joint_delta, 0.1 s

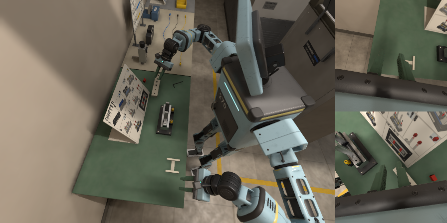R joints 29 83 -13 126 -90 63 -8, 409 -343 208, 45 37 -81, 69 -72 5, 22. L joints 60 86 -44 137 -109 59 34, 409 316 236, 62 -25 -74, -36 -93 0, 30. Torso joints 506. Base. Camera 539 392 984, -15 -51 -85, -98 20 6

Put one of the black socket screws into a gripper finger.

R536457481456534574374500 B500500500
